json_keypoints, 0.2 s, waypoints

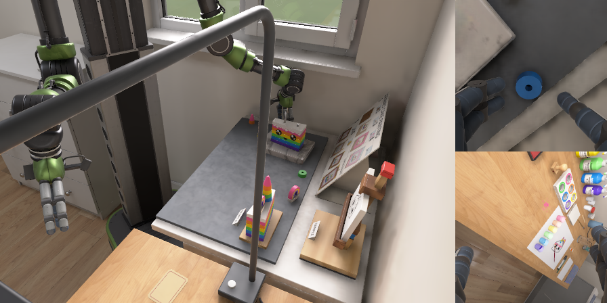R 565 -386 296, 62 -19 -76, 77 -1 64, 126, tips 0 -75 146, 12 74 147, -12 74 147. L 229 580 54, 2 0 -100, -94 34 -2, 58, tips 0 38 146, 12 -37 147, -12 -37 147. Base. Camera 1164 -356 835, -67 45 -59, 56 83 0
{"right": {"points": [490.0, -363.3, 387.3, 508.6, -384.8, 249.7, 621.2, -386.6, 342.8], "thumb": [0.0, -74.9, 145.6], "index": [11.5, 73.7, 146.7], "middle": [-11.5, 73.7, 146.7]}, "left": {"points": [226.8, 580.7, 173.5, 192.7, 593.8, 52.7, 266.0, 567.2, 54.4], "thumb": [0.0, 38.2, 145.6], "index": [11.5, -36.8, 146.8], "middle": [-11.5, -37.0, 146.9]}, "base": [0.0, 0.0, 0.000]}

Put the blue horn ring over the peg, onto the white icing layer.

{"right": {"points": [490.0, -363.4, 387.3, 508.6, -384.8, 249.8, 621.2, -386.6, 342.9], "index": [11.5, 73.6, 146.8], "middle": [-11.5, 73.6, 146.8]}, "left": {"points": [228.4, 579.3, 155.9, 200.5, 590.0, 35.3, 261.3, 567.9, 36.6], "thumb": [0.0, 30.0, 145.1], "index": [11.5, -30.2, 146.3], "middle": [-11.5, -29.8, 146.4]}}
